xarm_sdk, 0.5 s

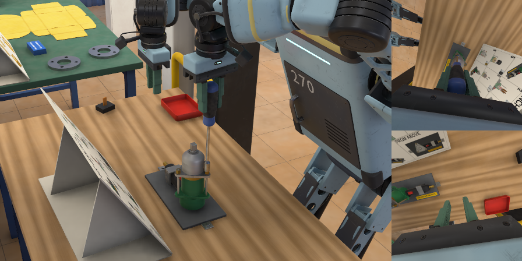R 433 -274 211, 0 0 -100, -1 -100 0, 30. L 431 37 307, -1 0 -100, 99 16 -1, 29. Base. Camera 924 925 849, -39 -76 -51, -89 45 2
right.set_servo_cartesian([433.5, -274.2, 211.2, 179.8, 0.0, -0.4])
right.set_gripper_position(229)
left.set_servo_cartesian([430.6, 36.9, 307.4, -179.2, -0.1, 99.1])
left.set_gripper_position(224)
base.move(0.0, 0.0, 0.0)

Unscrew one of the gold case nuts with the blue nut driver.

right.set_servo_cartesian([434.0, -274.2, 210.9, 179.9, 0.0, -0.4])
left.set_servo_cartesian([430.9, 36.7, 317.0, -179.5, -0.1, 56.8])
left.set_gripper_position(0)
